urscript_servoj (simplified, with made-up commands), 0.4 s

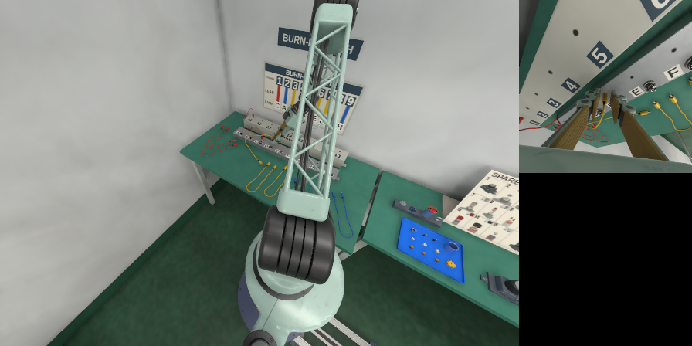R joints 69 58 94 43 44 -143, 460 -684 865, 40 28 -87, -61 79 -2, 26. Torso joints 224. Base. Camera 23 147 1648, 36 -52 -78, -82 -57 0
servoj([1.2097, 1.0157, 1.6451, 0.7472, 0.7720, -2.4947])
rq_move(217)
set_torso([0.224])
set_base([0.000, 0.000, 0.0000])

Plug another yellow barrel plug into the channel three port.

servoj([1.2130, 0.9503, 1.6733, 0.7091, 0.7854, -2.4449])
set_base([0.000, 0.000, 0.0001])
